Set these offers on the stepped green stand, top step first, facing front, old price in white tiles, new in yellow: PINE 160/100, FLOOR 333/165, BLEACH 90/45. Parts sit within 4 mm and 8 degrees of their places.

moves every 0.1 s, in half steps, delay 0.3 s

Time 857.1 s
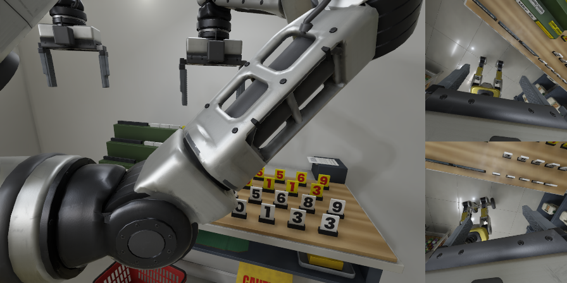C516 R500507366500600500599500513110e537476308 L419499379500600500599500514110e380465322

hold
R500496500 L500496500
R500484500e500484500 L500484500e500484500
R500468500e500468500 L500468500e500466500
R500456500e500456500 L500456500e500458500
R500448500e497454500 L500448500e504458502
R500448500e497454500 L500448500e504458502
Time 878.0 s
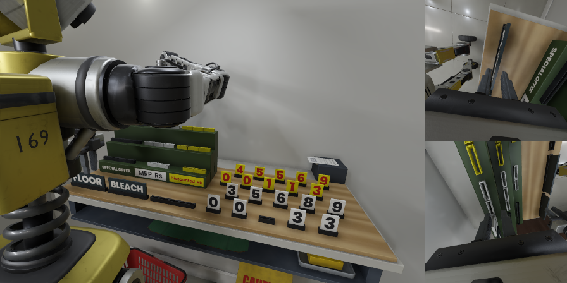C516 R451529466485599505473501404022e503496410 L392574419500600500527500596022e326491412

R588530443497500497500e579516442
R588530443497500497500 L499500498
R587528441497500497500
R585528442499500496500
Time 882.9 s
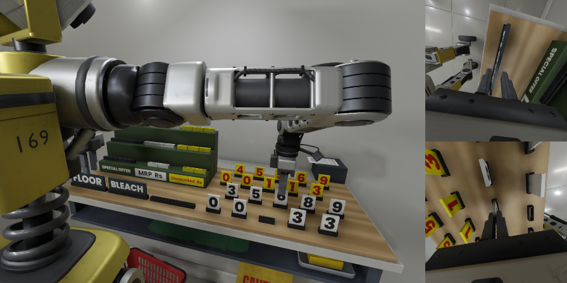C516 R557578397500600500473500404005e553498329 L392574419500600500527500596022e326491411

R442422540
R433432547
R427442553
R421448555e503518577
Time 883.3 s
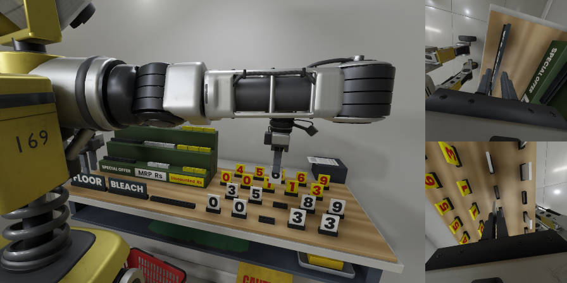C516 R550559401500600500473500404005e553498328 L392574419500600500527500596022e326491411

R419452556500500500500e497510585 Le503498500
R418456558
R416460559
R415464560
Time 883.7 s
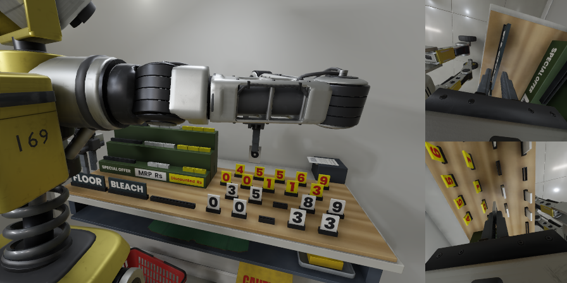C516 R534547413500600500473500404005e554502342 L392574419500600500527500596022e326491412

R415468560
R415468560e462490596
R415470560e457472588 Le500500500
R415472560e453458577
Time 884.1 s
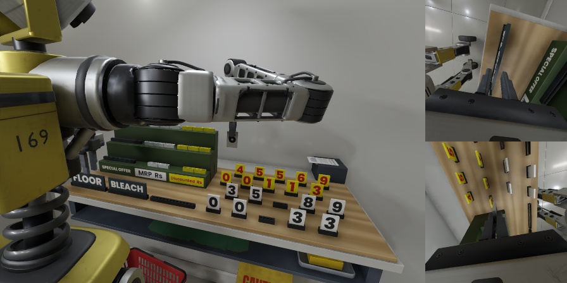C516 R516538425500600500473500404005e551503362 L392574419500600500527500596022e326491412

R412474560e445454577
R413476562e439456571
R413478562
R413480562
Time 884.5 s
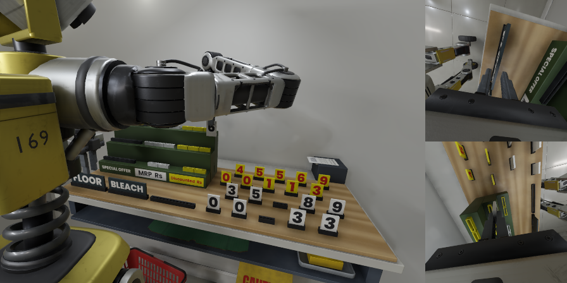C516 R497532438500600500473500404005e541498382 L392574419500600500527500596022e326491411

R410480561
R410482561
R412484563
R412488563
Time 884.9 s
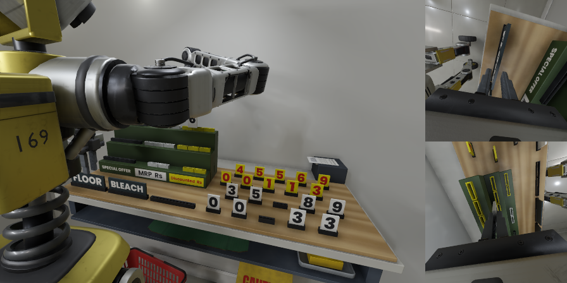C516 R478527452500600499473499404005e526491397 L392574419499600500527500596022e326491412

R416494559
R425502554
R442510542
R467516526
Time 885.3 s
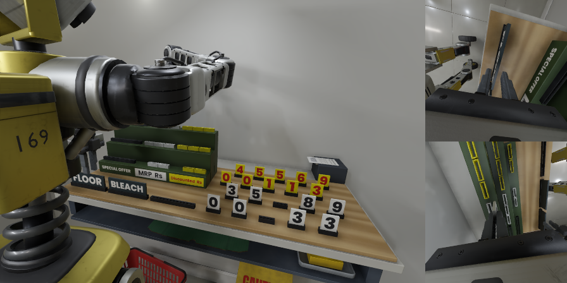C516 R459524465500600499473499404005e505488409 L392574419500600500527500596022e326491412

R486516512
hold
hold
R501500502
